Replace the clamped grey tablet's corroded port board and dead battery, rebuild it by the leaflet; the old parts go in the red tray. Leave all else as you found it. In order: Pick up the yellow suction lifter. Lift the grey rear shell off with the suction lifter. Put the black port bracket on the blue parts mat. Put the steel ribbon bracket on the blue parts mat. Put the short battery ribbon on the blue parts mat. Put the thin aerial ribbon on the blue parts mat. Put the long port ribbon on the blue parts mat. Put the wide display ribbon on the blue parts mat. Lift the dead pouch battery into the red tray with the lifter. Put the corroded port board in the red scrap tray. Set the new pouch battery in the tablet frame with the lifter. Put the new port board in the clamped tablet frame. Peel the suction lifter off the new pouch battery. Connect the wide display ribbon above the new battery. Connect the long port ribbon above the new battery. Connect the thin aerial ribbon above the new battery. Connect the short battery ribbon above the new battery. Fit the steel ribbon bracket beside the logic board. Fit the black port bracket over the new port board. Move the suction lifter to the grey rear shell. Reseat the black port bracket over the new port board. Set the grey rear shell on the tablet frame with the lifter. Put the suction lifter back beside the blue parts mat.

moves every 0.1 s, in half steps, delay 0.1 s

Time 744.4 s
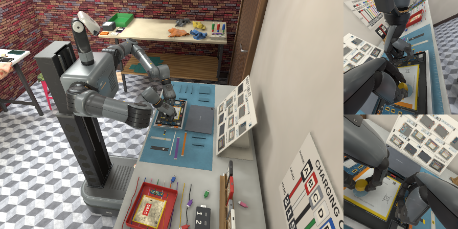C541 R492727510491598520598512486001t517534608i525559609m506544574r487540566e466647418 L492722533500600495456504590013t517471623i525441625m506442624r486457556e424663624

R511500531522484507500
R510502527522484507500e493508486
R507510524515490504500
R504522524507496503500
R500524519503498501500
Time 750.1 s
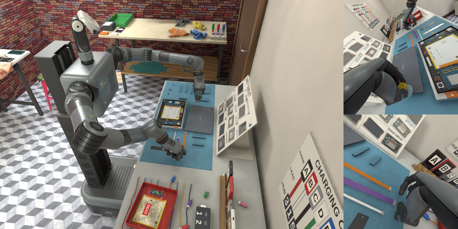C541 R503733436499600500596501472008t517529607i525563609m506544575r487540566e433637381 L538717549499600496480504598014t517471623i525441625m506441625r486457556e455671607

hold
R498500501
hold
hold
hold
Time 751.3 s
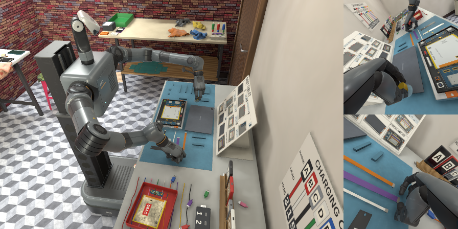C541 R503737436499600500596501472008t517529607i525563609m506544575r487540566e434639381 L538717549499600496480504598014t517471623i525441625m506441625r486457556e455671607

R500508500
R500504500
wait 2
Rt500501500i500497500
Rt500504500i499495500
hold
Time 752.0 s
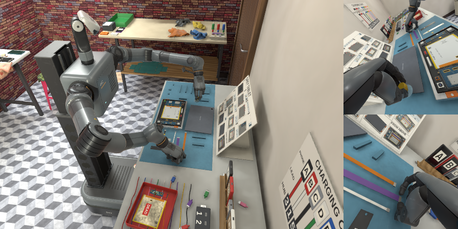C541 R503738436499600500596501472007t517530607i525561609m506544575r487540566e434640381 L538717549499600496480504598014t517471623i525441625m506441625r486457556e455671607

Ri499495500
Rt500503500i499495500
Rt501500500i500498499
Rt501503498i500497497m500500498r500500498
Rt501505497i499495496m500500497r500500497
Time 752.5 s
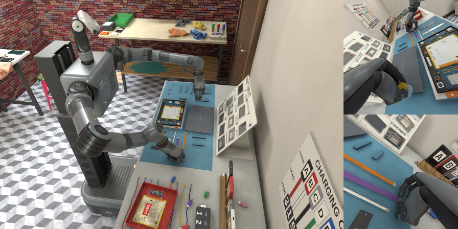C541 R503738436499600500596501472003t517532608i525557609m506544575r487540566e434640381 L538717549499600496480504598014t517471623i525441625m506441625r486457556e455671607

hold
Rt501506497i499494497m500500497r500500497
Rm500500497r500500497
Rt501506498m500500497
Rm500500497r500500497
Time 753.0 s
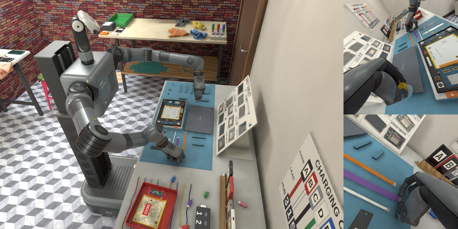C541 R503738436499600500596501472003t517532607i525558609m506544570r487540562e434640381 L538717549499600496480504598014t517471623i525441625m506441625r486457556e455671607

hold
R500498500m500500497r500501497
R500494500
R500490500m500500497r500501498
R500482500
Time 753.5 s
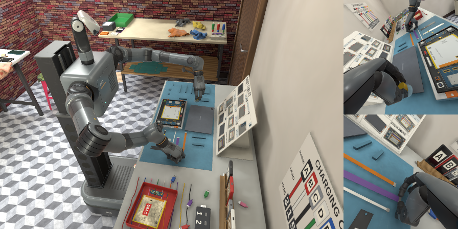C541 R503737436499600500596501472003t517532608i525557609m506544566r487541558e434639381 L538717549499600496480504598014t517471623i525441625m506441625r486457556e455671607

R500462500
R498444508t501507497m500501498r500501499e490466499
R499452542
R499472575498502501500 L498500501
R500490594
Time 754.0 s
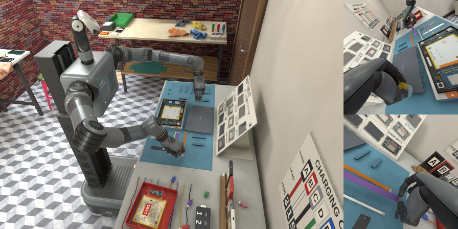C541 R502727442499600500596501472003t517532608i525557609m506545563r486542556e437635383 L538717549499600496480504598014t517471623i525441625m506441625r486457556e455671607

R500498598e572514551
R499500599499502498500e574516561
R498498602e571516563
R498498602e564520568
R499500599500502500500e560518576
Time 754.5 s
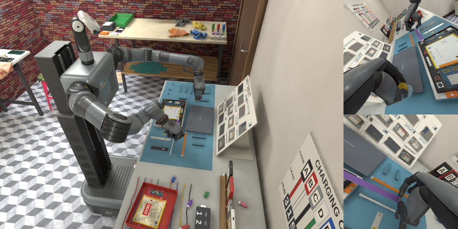C541 R502726470500600499595500470003t517532608i525557609m506545563r486542556e456640400 L538717549499600496480504598014t517471623i525441625m506441625r486457556e454671607

R499500599e554516582
R499498599e546518580
R497500598500502500500e539522584
R497502593e531520583
R498512569
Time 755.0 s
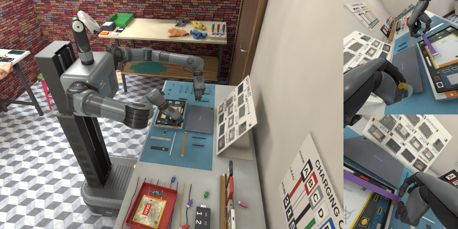C541 R502726497499600499595500468003t517532608i525557609m506545563r486542556e468645423 L538717549499600496480504598014t517471623i525441625m506441625r486457556e454671607

R498524540
R501520516
R501506502502500499500
R499500498
hold
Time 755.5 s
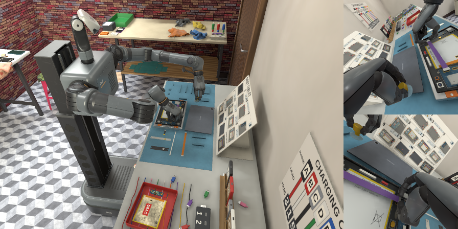C541 R502730505500600499595500468003t517532608i525557609m506545563r486542556e470648428 L538717549499600496480504598014t517471623i525441625m506441625r486457556e454671607

hold
R500506500503502501500
R502510499
R502510499
R500508500
